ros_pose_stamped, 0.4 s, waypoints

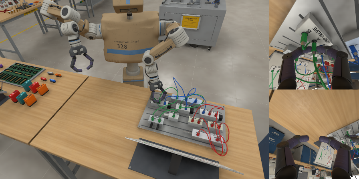R 405 -264 314, 26 15 -95, -48 88 1, 26, tips 0 -21 130, 0 21 130. L 434 181 62, 40 23 -89, -52 86 -2, 7, tips 0 12 129, 0 -12 130. Base. Camera 1181 42 871, -73 -2 -68, 1 100 -4
right_pose: {position: {x: 0.4046, y: -0.2635, z: 0.3135}, orientation: {x: -0.243, y: 0.958, z: 0.041, w: 0.146}}
right_gripper: {position: 0.0256}
right_thumb: {thumb_x: 0.0000, thumb_y: -0.0213, thumb_z: 0.1297}
right_index: {index_x: 0.0000, index_y: 0.0209, index_z: 0.1302}
left_pose: {position: {x: 0.4342, y: 0.1811, z: 0.0624}, orientation: {x: -0.262, y: 0.935, z: 0.056, w: 0.232}}
left_gripper: {position: 0.0074}
left_thumb: {thumb_x: 0.0000, thumb_y: 0.0121, thumb_z: 0.1295}
left_index: {index_x: 0.0000, index_y: -0.0119, index_z: 0.1301}
base: {forward: 0.0000, left: 0.0000, turn_left: 0.000}

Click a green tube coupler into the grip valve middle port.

right_pose: {position: {x: 0.4052, y: -0.2634, z: 0.3133}, orientation: {x: -0.243, y: 0.958, z: 0.041, w: 0.145}}
right_thumb: {thumb_x: 0.0000, thumb_y: -0.0213, thumb_z: 0.1296}
right_index: {index_x: 0.0000, index_y: 0.0210, index_z: 0.1301}
left_pose: {position: {x: 0.4340, y: 0.1808, z: 0.0537}, orientation: {x: -0.262, y: 0.934, z: 0.056, w: 0.238}}
left_gripper: {position: 0.0000}
left_thumb: {thumb_x: 0.0000, thumb_y: -0.0039, thumb_z: 0.1186}
left_index: {index_x: 0.0000, index_y: 0.0113, index_z: 0.1140}
base: {forward: 0.0002, left: 0.0000, turn_left: -0.001}
